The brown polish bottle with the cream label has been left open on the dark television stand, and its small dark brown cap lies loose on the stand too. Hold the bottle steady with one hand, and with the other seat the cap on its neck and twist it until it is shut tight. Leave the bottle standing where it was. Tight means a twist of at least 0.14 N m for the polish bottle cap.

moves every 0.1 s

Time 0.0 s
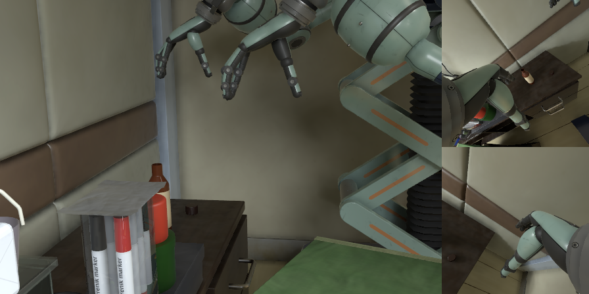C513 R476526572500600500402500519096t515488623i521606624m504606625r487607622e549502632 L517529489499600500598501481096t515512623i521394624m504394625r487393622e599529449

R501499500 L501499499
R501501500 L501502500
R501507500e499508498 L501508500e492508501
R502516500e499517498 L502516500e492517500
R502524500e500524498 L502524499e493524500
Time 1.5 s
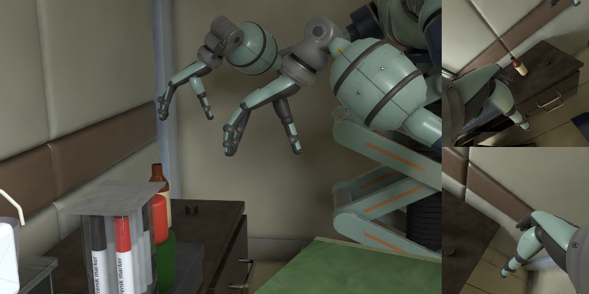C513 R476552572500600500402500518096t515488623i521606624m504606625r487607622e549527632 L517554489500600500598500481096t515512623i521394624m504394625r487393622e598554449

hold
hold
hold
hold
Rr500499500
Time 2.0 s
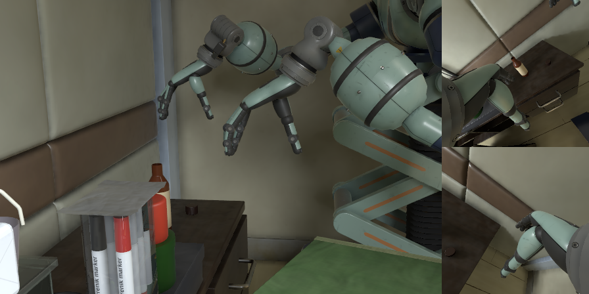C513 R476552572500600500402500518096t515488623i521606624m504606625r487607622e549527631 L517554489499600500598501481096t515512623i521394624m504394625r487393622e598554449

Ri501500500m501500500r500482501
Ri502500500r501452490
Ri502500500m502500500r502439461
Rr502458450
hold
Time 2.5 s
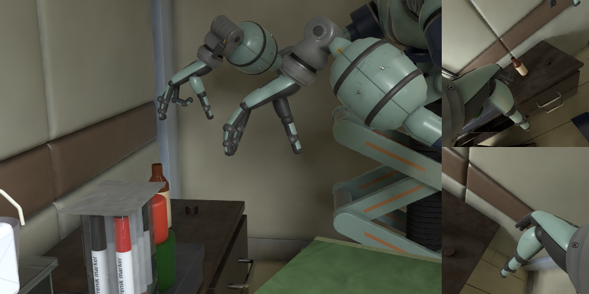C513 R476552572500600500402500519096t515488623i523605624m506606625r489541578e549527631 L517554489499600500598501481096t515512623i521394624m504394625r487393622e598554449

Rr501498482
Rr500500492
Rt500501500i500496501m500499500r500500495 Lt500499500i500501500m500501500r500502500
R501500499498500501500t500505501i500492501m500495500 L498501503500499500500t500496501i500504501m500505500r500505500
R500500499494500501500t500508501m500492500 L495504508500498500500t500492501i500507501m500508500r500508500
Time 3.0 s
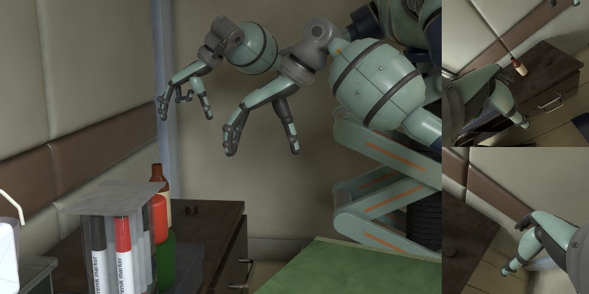C513 R476552571500600499402500518096t515490623i523601625m506605625r490540566e549527632 L516554489500600500598500482096t515510623i521396625m504396625r487396622e598554449

R500501498490499502500t500508501i501495500m500490500 L490508514500497500500t500490501i500509501m500510500r500509500
R499502496487499502500t500506500i501495500m500495500 L487511519500495500500t500490500i500510500m500510500r500510500
R498504495484499503500t500505500m500495500 L484513523500494500500t500490500i500510500m500511500r500510500
R498505495482499503500t500509501i500496500m500496500r500500499 L482515526500494501500t500490500i500510500m500511500r500511500
R498504495481498503500t500501500i499500500m500499500r501500500 L481515528500494501500t500489500i500510500m500511500r500511500
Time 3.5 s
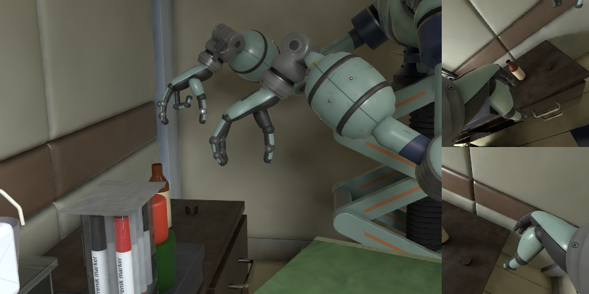C513 R475554568496596471401501516075t515503625i524592625m506593625r490540566e554534636 L507561501500600500600500491064t515493624i521414626m504414625r488414622e589558455

R498503495481498503500i500501500m500499500 L481515528500493500500t500495500i500504500m500505500r500505500
R498504495481499504500i500501500r500500501 L481515527500493500500t500496500i500504500m500505500r500504500
R498505494481499504500 L481515528500494500500i500502500m500501500
R498505494481499503500 L481515528500494501500t500487499i500508499m500504499r500502500
R497505495482499503500 L481515527500493501500t500499500i500502500m500501500
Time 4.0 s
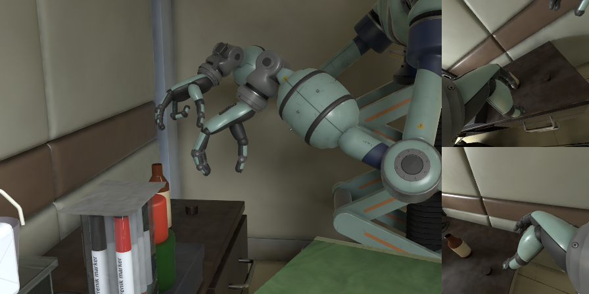C513 R473556564494580441401502513078t515500624i524593625m506593625r490540566e562544638 L496569515500600500600500503045t515482624i521423625m504421625r488419622e578563469

R498505495482499504500 L481515527500493500500t500501500
R498505494481498504500e512512500 L481515528500494500500
R498506494481498503500 L481515527500494501500
R497505494481499503500m500501500 L481515527500493501500
R498505494482499503500 L483514525500494500500
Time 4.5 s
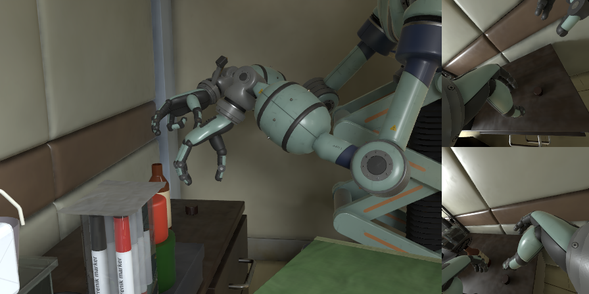C513 R471558560492558419401501510078t515500624i524593625m506593625r490540566e569551638 L487577528500600500599500515050t515485624i521421626m504421625r488420622e570565484

R498504494485499503500 L485512522500495500500
R499504495487499502500 L487510518500496501500
R499502496490500502500 L490507515500496501500
R500502498493500501500 L494505510
R501500498495500501500 L496503507500498500500
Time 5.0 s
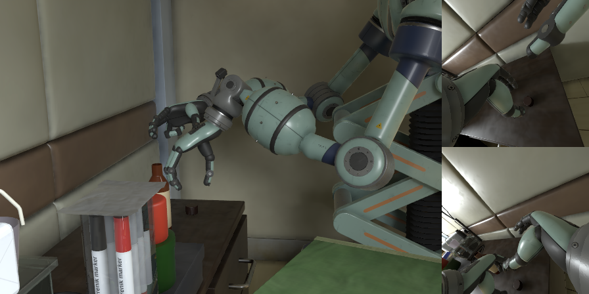C513 R470559558492539408400500509078t515500624i524593625m506594625r490540566e572554636 L480582537500600500598500522050t515485624i521421626m504421625r488420622e565565494

R501499499 L498501503
hold
hold
hold
hold
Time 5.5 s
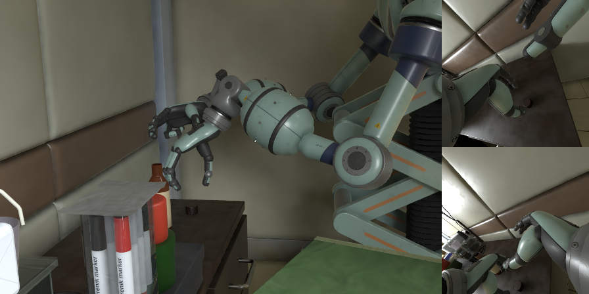C513 R470559557492537408400500509078t515500624i524593625m506594625r490540566e573554636 L479582538500600500597500523050t515485624i521421626m504421625r488420622e565565495

R502498499
R503498498 L501498499
hold
R502498499
hold
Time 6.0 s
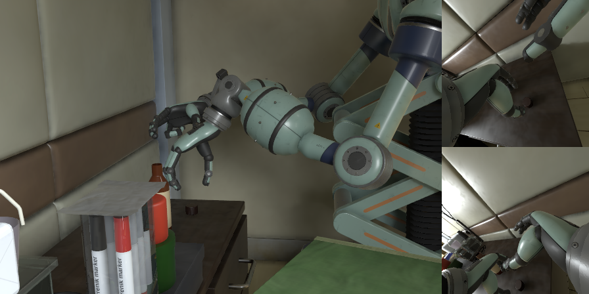C513 R470559557492537408400500509078t515500624i524593625m506594625r490540566e573554636 L479582538500600500597500523050t515485624i521421626m504421625r488420622e565565495

hold
L501504500
L500509501t500498500i500502500m500502500r500502500
L500515502t500495500i500505500m500505500r500505500
L500519502501500501500t500494500i500504500m500502500r500505500
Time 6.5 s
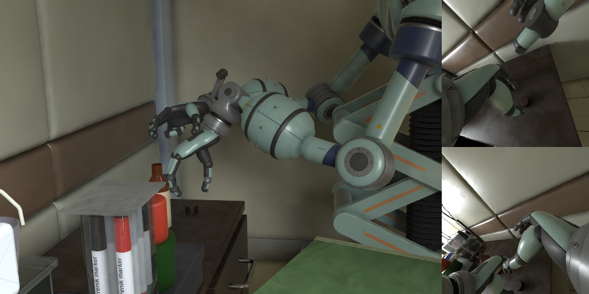C513 R470559557492537408400500509078t515500624i524593625m506594625r490540566e573554636 L479587538500600500597500523043t515482624i521424626m504424625r488423622e566565495

L500521501t500499500i500501500m500501500r500501500
L500521500t500499500i500502500m500501500r500501500
L500517500t500491499i500506499m500504500r500501500
L501512500t500499500i500502500m500501500
L502508500t500498500i500503500m500503500r500504500
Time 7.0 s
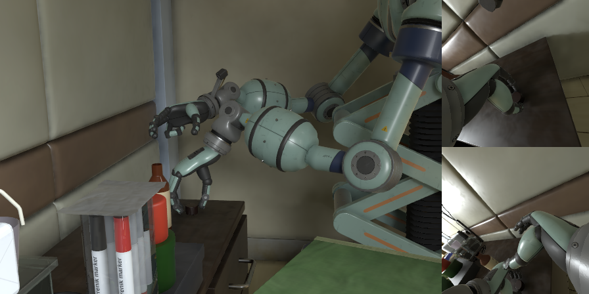C513 R470559557492537408400500509078t515500624i524593625m506594625r490540566e573554636 L478596539500600501597500523035t515477624i521428625m504426625r488425622e569567495

L501504500t500498500i500505500m500506500r500507500
Lt500493500i500509500m500509500r500510500
Lt500491500i500505500m500507500r500505500
Lt500497500i500505500m500505500r500505500
Li500503499m500501499r500506500
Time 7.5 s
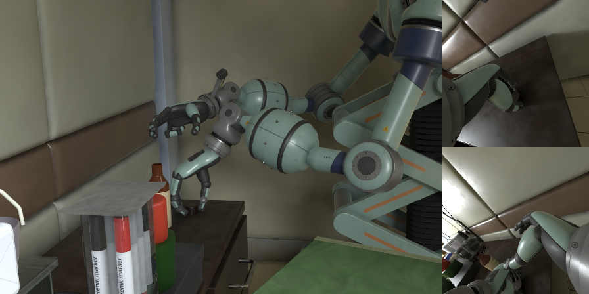C513 R470559557492537408400500509078t515500624i524593625m506594625r490540566e573554636 L478597539499600501597500523022t515473625i521435626m504435626r488435622e569567495

L501498500t501490497i500508498m500503499
L501492499t502479493i499512496m500505498
L500483498499499499500t502477492i499513496
L498470496499495499500t502478492i499515495m500507497r500501500e482491502
L497461493500491500500t502479493r500502500e474487498
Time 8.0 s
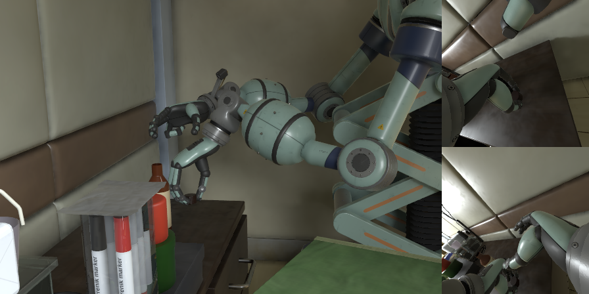C513 R470559557492537408400500509078t515500624i524593625m506594625r490540566e573554636 L478588537500600500596500527019t515470623i521436625m504436625r488440622e567566495

L495453490500487501500e471485501
R502500498 L494450488500484500500
R501502493 L493449487500483500500
R500505485 L493452484499483500500
R498509474 L492459481499483500500
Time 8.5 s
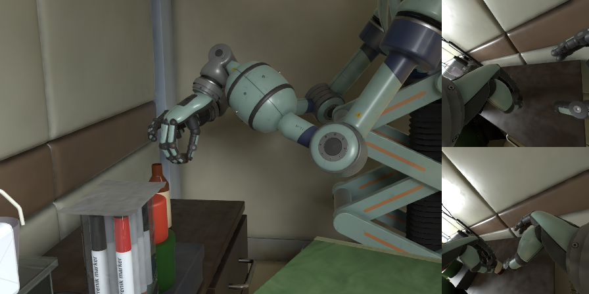C513 R470561553492537408400500509078t515500624i524593625m506594625r490540566e572555634 L475564530500600500585500553019t515470624i521436625m504436625r488442622e554559498

R498512466 L490466477500482500500e480486517
R497515460 L488475473500483500500e488491526
R497517457 L488482470499483500500e492493529
R497515458e483488474 L487490469499484500500e491492517
R498513462500500500500e480484482 L488496469499485500500e489491504
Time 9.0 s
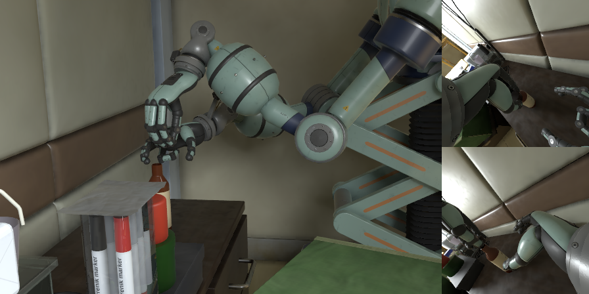C513 R468569532492537408400500508078t515500624i524593625m506594625r490540566e568553619 L469554515500600500564500577019t515470624i521436625m504436625r488442622e548554507

R498510470e481483487 L489499472499488500500
R500507477e484485488 L492500478499491500500
R501504484e487487491 L494498484500493501500
R502502489e490490494 L497498490500495501500
L499499495
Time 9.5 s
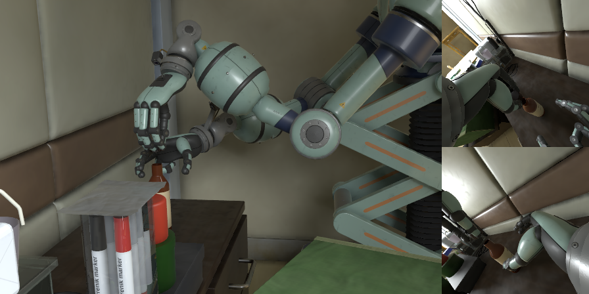C513 R467573523492537407400500508078t515500624i524593625m506594625r490540566e562548614 L465554506500600500553500585019t515470624i521436625m504436625r488442622e544552505

R504498498
hold
hold
hold
hold
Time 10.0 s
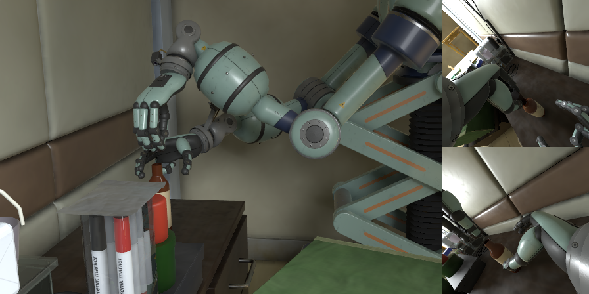C513 R467573523492537408400500509078t515500624i524593625m506594625r490540566e562548614 L465554506500600500553500585019t515470624i521436625m504436625r488442622e544552505

hold
R503498499
hold
hold
hold
R505499494 L500500499
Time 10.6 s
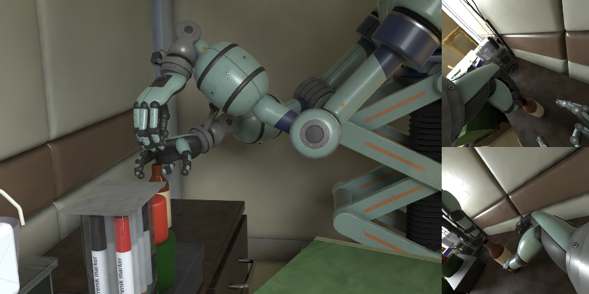C513 R467573523492537408400500509078t515500624i524593625m506594625r490540566e562548613 L465554506500600500553500585019t515470624i521436625m504436625r488442622e544552505

R505502488e491490493 L499500498
R505506479e486483489 L499502497
R504507477500500500500e481478486 L500504497
R505504483
R504499495500500500500e488485499
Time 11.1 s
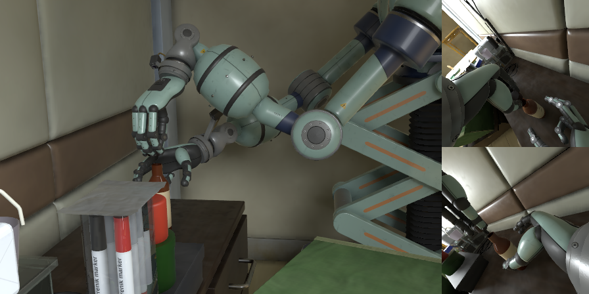C513 R467577514492537407400500508078t515500624i524593625m506594625r490540566e558542608 L464556505500600500553500585019t515470624i521436625m504436625r488442622e545552505

R506497499e489487504
Re490488504
R506497499
R505497499
Rt500501500m500499500
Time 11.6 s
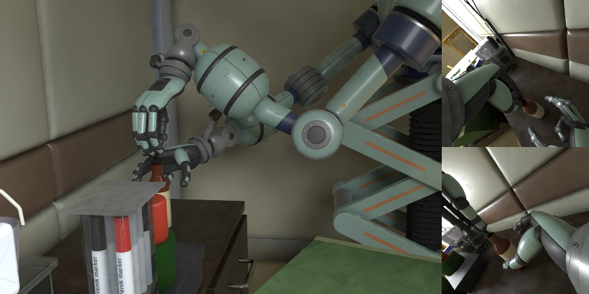C513 R467577514492537407400500508078t515500624i524593625m506594625r490540566e555539609 L464555505500600500553500585019t515470624i521436625m504436625r488442622e545552505

R506501492t500505500i500496500m500496500 L501502500
R505504483t500506500i500495500m500495500 L501504500
R504505479t500506500i500495500m500495500e491482471 L501506500
R503503483t500505500i500495500m500495500e494484472 L501505500
R505501489t500504500i500495500m500495500e497488479 L501503500
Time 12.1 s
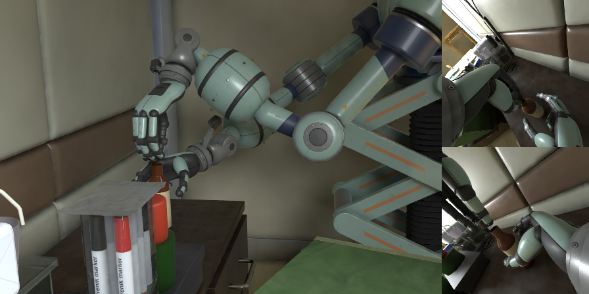C513 R467580507493537407400500508066t515507624i524588625m506588625r490540566e553535600 L464558505500600500553500585019t515470624i521436625m504436625r488442622e546553505

R505498494t500505500i500498500m500498500r500500499e498490485
Rt499500500e499494492 L501500499
Rt500504500i500497500m500497500
Rt501515499i499491500m500492499r500500498
Rt500501500i500499500m500498500r500500501 L501499500
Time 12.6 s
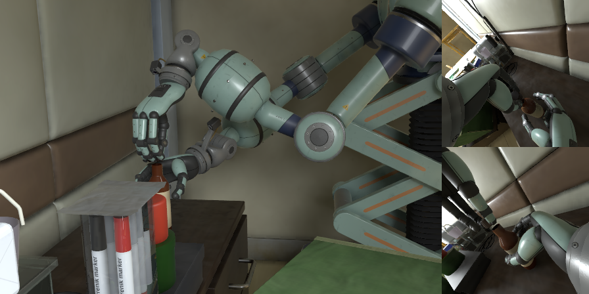C513 R466581505493537407400500508051t515515624i523581625m506581625r490540565e553532596 L464558505500600500553500585019t515470624i521436625m504436625r488442622e546553505

Rt500499500i500498500m500498500r500500501
Rt500496500i501497500m500496500
R506497501t500499500i500495500
Ri500495500m500495500
Ri500495500m500496500
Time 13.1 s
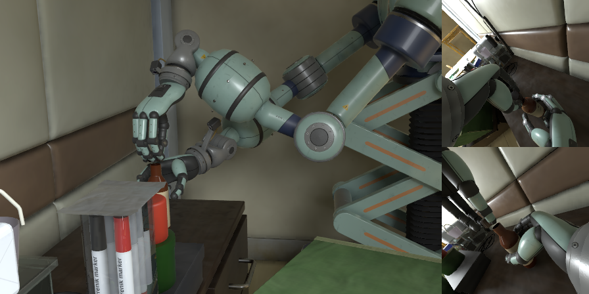C513 R466581505493537407400500508046t515514624i524576626m506576625r490540566e553532596 L464558505500600500553500585019t515470624i521436625m504436625r488442622e546553505

Ri500495500m500496500
Ri500494500m500495500
Ri500494500m500496500
Ri500494500m500496500
Ri500500499m500495500
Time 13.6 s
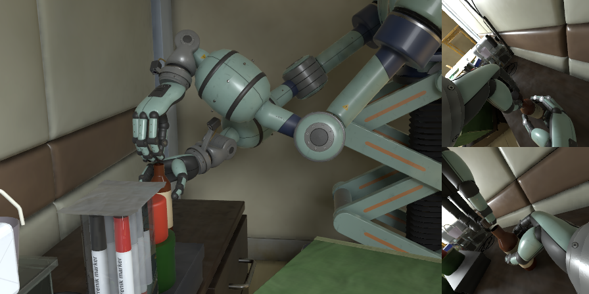C513 R466581505493537407400500508041t515513624i524569626m506570625r490540566e553532596 L464558505500600500553500585019t515470624i521436625m504436625r488442622e546553505

hold
Rt500508499i499495499m500499499
Rt501523497i499488498m500493497r500500498
Rt503535491i498483495m500486494r500500497
Rt503539489i498480494m500483493r500500497
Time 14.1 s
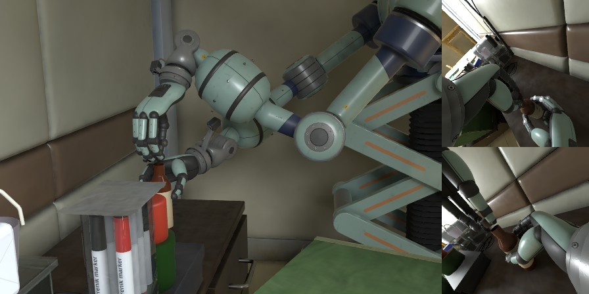C513 R466581505493537407400500508038t515515624i524567625m506568625r490540565e553532596 L464558505500600500553500585019t515470624i521436625m504436625r488442622e546553505

Ri497479493m499482492r500500497
R506498500m499482493r500500497
R506499499t504538488r500500497 Lt501480493i499516494m501508497
Rr500500497
hold
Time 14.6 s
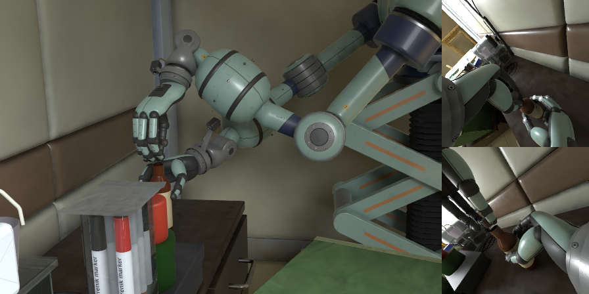C513 R466581504493537407400500508036t515516624i524567625m507568625r490541559e553531594 L464558505500600500553500585019t514470624i520437625m504436625r488442622e546553505

Ri497479493r500501497
hold
Rt503535490i497481494m499484494
Rt501516498i499491498m499493498r500500501
Rt500499500i500499500m500499500
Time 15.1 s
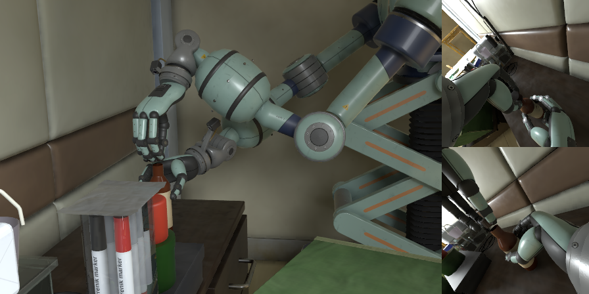C513 R466581504493537407400500508037t516516624i524567626m507568625r490541557e553531594 L464558505500600500553500585019t514470624i520437625m504437625r488442622e546553505

Ri500501500m500501500r500499501
hold
Rt500501500i500501500m500501500
Rt500499500i500502500m500502500
Rt499496499i500506499m500507499r500500501
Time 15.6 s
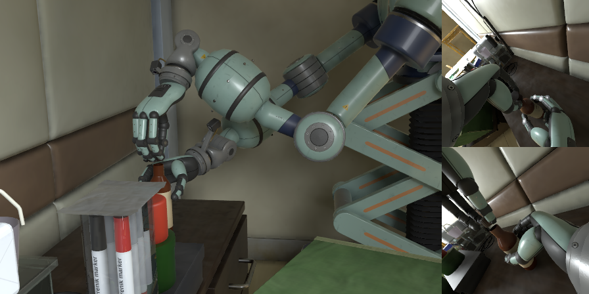C513 R466582504493537407400500508041t516513624i524569626m507570625r490541558e553532594 L464558505500600500553500585019t514470624i520437625m504437625r488442622e546553505

Rt499495499i500511499m500510499r500500504
Rt499494500i500512500m499511500r500499506 Lt503479493i500515495
Rt500498500r500500506
Rt500501500
Rt500503500
